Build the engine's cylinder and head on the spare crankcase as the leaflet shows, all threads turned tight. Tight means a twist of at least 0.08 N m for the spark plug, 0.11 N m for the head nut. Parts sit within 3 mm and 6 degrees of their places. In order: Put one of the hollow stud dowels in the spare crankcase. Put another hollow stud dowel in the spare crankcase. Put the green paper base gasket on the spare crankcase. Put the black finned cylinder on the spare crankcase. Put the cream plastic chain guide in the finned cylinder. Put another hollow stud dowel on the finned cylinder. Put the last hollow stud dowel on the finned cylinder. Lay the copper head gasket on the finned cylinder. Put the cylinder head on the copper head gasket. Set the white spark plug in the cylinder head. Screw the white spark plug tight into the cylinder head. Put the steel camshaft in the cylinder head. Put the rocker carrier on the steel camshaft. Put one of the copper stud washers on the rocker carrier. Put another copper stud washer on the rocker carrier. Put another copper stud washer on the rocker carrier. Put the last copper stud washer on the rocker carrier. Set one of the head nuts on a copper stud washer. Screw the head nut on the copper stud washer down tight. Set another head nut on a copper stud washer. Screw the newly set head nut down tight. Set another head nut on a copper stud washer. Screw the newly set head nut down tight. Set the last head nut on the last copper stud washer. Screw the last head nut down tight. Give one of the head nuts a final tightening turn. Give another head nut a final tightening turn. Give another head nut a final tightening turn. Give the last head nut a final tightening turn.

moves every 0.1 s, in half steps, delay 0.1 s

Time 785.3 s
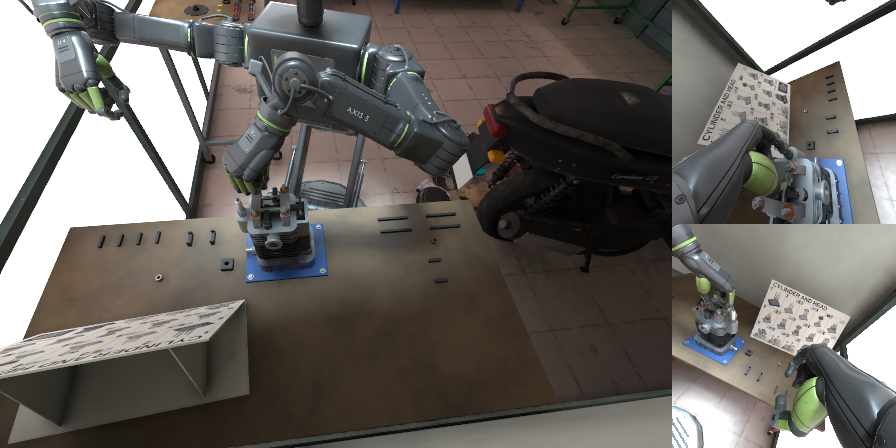C556 R396599384526596502512498401015t517526607i517568608m507543574r490540566l479539559e352596463 L461618353501600501581499559008t511470624i521439626m507455570r490458562l478460556e549601367

Lt502488497i500512497
Lt501483496i502517496
Lt497485496i502516495
hold
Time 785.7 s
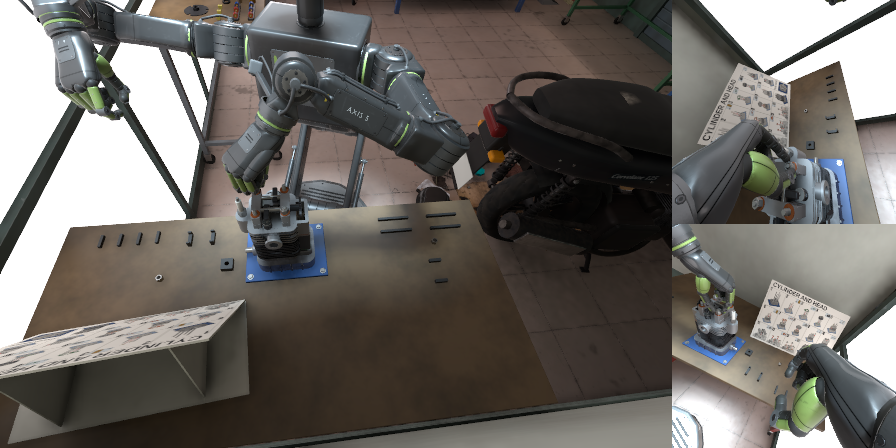C556 R396599384526596502512498401015t517526607i517568608m507543574r490540566l479539559e352596463 L461618353501600501581499559003t516467624i516443626m507455570r490458562l478460556e549601367

Lt498485496i503516494
hold
Lt500484495i504515494
Lt501483495
